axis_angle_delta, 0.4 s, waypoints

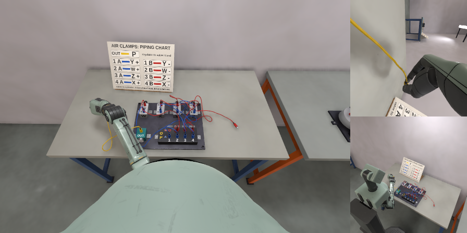R 666 401 96, 81 5 -58, -4 100 3, 0, tips 20 43 149, 22 70 151, 8 54 76, -13 52 67. Base. Head 0 56. Camera 101 0 811, 56 0 -83, 0 -100 0

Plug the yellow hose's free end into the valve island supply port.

position: -0.9 -1.8 4.5; rotation: 0.03 0.78 -0.62 12.0; gripper: 0.0; thumb: 0.1 1.6 -0.5; index: 0.2 -1.7 -0.6; middle: 0.0 0.0 0.0; ring: 0.0 -0.1 0.0
base: 0.0 0.0 0.0
